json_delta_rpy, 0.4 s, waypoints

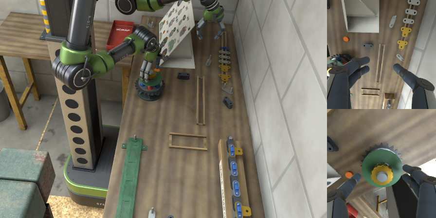R 225 12 948, 1 0 -100, -38 -92 0, 93, tips 0 -56 146, 12 55 147, -12 55 147. L 463 160 1083, 0 0 -100, 100 6 0, 52, tips 0 35 145, 12 -34 146, -12 -34 146. Base. Camera 341 -1113 1894, -2 69 -72, 99 12 8

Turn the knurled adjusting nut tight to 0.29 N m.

{"right": {"position": {"x": -8.9, "y": -24.4, "z": -4.4}, "rotation": {"roll": 0.4, "pitch": 0.4, "yaw": 3.0}, "grip": 0.79, "thumb": {"thumb_x": 0.0, "thumb_y": -2.9, "thumb_z": -0.3}, "index": {"index_x": 0.0, "index_y": 3.6, "index_z": -0.3}, "middle": {"middle_x": 0.0, "middle_y": 3.5, "middle_z": -0.3}}, "left": {"position": {"x": 0.1, "y": 0.2, "z": -0.1}, "thumb": {"thumb_x": 0.0, "thumb_y": -0.7, "thumb_z": -0.7}, "index": {"index_x": 0.0, "index_y": -0.4, "index_z": 0.0}, "middle": {"middle_x": 0.0, "middle_y": -0.4, "middle_z": 0.0}}}
